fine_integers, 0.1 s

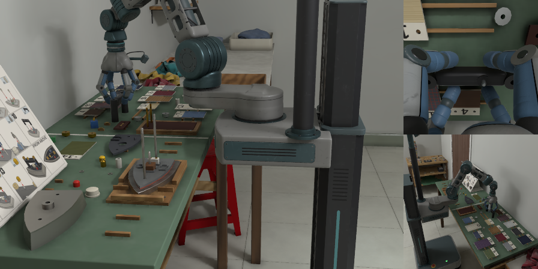R 545 -220 68, 1 -1 -100, 71 71 0, 54, tips 0 -36 157, 36 0 157, 0 37 157, -36 0 157. Base. Camera -12 1470 493, 15 -94 -31, -99 -15 -2
54466,-22018,6770,11948,28933,-15,5436,0,-3646,15703,3645,0,15692,0,3690,15690,-3624,0,15703,0,0,0

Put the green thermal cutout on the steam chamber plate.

54471,-22019,7260,11950,28931,-16,5346,0,-3630,15703,3680,0,15688,0,3608,15687,-3598,0,15699,0,0,1
